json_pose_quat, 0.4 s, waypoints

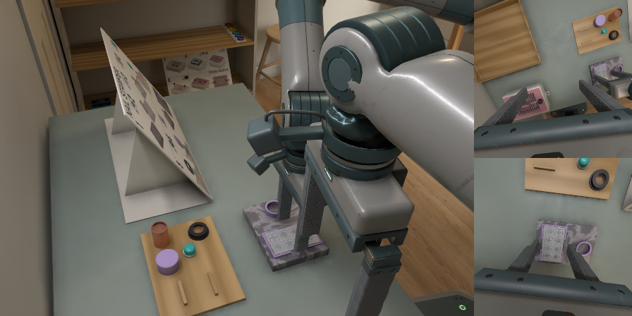R 553 -129 50, 0 0 -100, 13 -99 0, 70. L 602 116 261, 0 0 -100, 0 -100 0, 128. Camera 760 378 658, -15 -76 -63, -98 19 0
{"right": {"position": [0.553, -0.129, 0.050], "rotation": [0.002, 0.998, 0.063, 0.002], "gripper": 0.070}, "left": {"position": [0.602, 0.116, 0.261], "rotation": [0.000, 1.000, -0.001, 0.000], "gripper": 0.128}}

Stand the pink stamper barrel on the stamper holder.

{"right": {"position": [0.620, -0.143, 0.088], "rotation": [0.002, 0.995, -0.099, 0.001], "gripper": 0.042}, "left": {"position": [0.601, 0.117, 0.261]}}
